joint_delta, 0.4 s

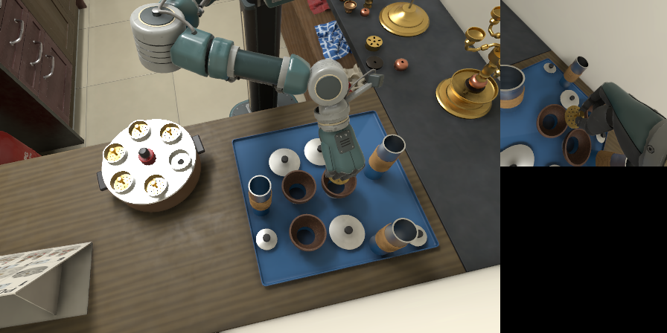R joints 103 41 -104 98 -114 64 -116, 627 -108 179, 0 0 -100, 100 2 0, 1, tips 16 34 124, 16 56 125, 7 45 63, -10 41 57, -22 41 52. Torso joints 651. Base. Camera 825 -373 811, -41 12 -90, 37 93 -5

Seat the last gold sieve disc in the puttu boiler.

R566676492638509578530499t502517494i503483493m500500500r500502499l500501499 B500500500
